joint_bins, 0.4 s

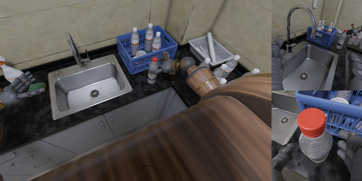R joints 2 39 90 67 -47 52, 614 -399 955, 70 35 -62, 45 -89 0, 87, tips 0 -53 145, 23 52 147, 0 52 147, -23 52 147. L joints 31 25 53 108 -81 4, 682 273 1067, 40 -91 -7, -91 -41 11, 126, tips 0 76 145, 23 -74 147, 0 -74 147, -23 -74 147. Torso joints 883. Camera 114 -29 1594, 50 -23 -83, -41 -91 0

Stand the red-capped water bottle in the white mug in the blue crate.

128 128 129 126 127 130 175 128 129 128 128 128 128 128 127 128 128 127 128 128 128 129 128 128 128 255 128 128 128 128 128 128 128 128 128 128 128 128 128
